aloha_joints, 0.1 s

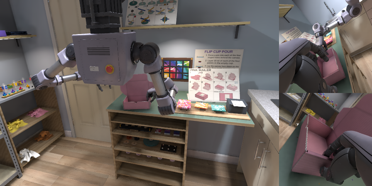R joints 4 15 93 -116 84 104, 413 -131 883, 5 22 -97, 21 95 22, 0, tips 13 37 122, 21 59 126, 5 45 62, -12 43 55, -28 40 51. L joints -21 58 123 -77 57 113, 291 194 1014, 7 -33 -94, -20 92 -34, 40, tips 15 -9 124, 24 -84 126, 5 -44 74, -11 -40 66, -27 -37 60. Torso joints 741. Base. Camera -846 -445 1448, 89 29 -36, 29 -96 -4
[-0.360, 1.006, 2.142, -1.346, 0.994, 1.970, 0.41, 0.015, -0.009, 0.124, 0.024, -0.084, 0.126, 0.005, -0.044, 0.074, -0.011, -0.040, 0.066, -0.027, -0.037, 0.060, 0.068, 0.268, 1.629, -2.027, 1.474, 1.819, 0.00, 0.013, 0.037, 0.122, 0.021, 0.059, 0.126, 0.005, 0.045, 0.062, -0.012, 0.043, 0.055, -0.028, 0.040, 0.051, 0.741, 0.000, 0.000, 0.000]

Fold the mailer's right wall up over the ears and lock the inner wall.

[-0.361, 1.005, 2.142, -1.347, 0.994, 1.969, 0.41, 0.015, -0.010, 0.124, 0.024, -0.084, 0.126, 0.005, -0.044, 0.074, -0.011, -0.040, 0.066, -0.027, -0.037, 0.060, 0.139, 0.258, 1.717, -2.139, 1.639, 1.917, 0.13, 0.014, 0.026, 0.124, 0.022, 0.069, 0.126, 0.005, 0.044, 0.067, -0.012, 0.041, 0.060, -0.028, 0.039, 0.054, 0.741, 0.000, 0.000, 0.000]
